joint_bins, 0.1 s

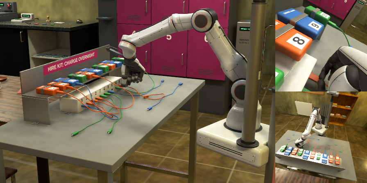R joints -19 28 86 -55 69 88, 725 124 843, 13 17 -98, 40 -91 -10, 0, tips 23 56 154, 26 75 158, 9 62 101, -14 57 90, -31 56 81. Torso joints 360. Base. Camera -797 1453 1401, 70 -66 -28, -68 -73 0

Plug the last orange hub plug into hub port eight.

128 128 128 128 128 128 1 128 128 128 128 128 128 128 128 128 128 128 128 128 128 127 128 128 128 128
